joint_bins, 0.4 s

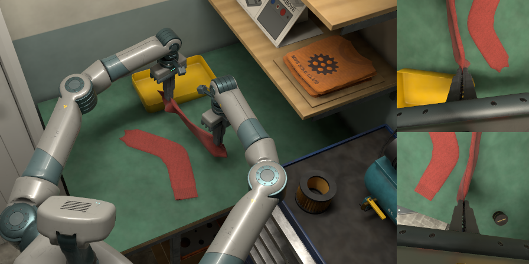R joints 102 5 -93 61 -79 93 -17, 708 24 156, 0 1 -100, 96 -28 0, 3. L joints 100 26 -92 51 95 -97 -80, 785 283 154, -1 1 -100, -97 26 1, 3. Torso joints 571. Base. Camera -187 -430 1449, 54 32 -78, 54 -84 3

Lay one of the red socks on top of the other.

122 137 122 177 123 113 197 12 121 158 123 189 127 143 183 0 128 128 128 128
